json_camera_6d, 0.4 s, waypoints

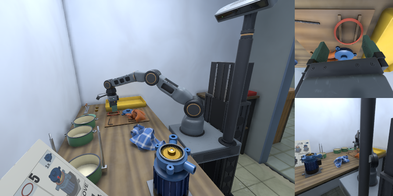R -267 76 1033, 5 95 30, -42 -25 87, 94. Base. Camera 445, -2 -95 -30
{"arm": {"position": [-0.267, 0.076, 1.033], "rotation": [-0.905, 0.168, -0.391, -0.423, -0.253, 0.870], "gripper": 0.094}, "base": [0.000, 0.000, 0.000]}

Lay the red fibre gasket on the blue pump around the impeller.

{"arm": {"position": [-0.274, 0.098, 1.055], "rotation": [-0.873, 0.165, -0.459, -0.487, -0.250, 0.837], "gripper": 0.094}, "base": [0.000, 0.000, 0.000]}
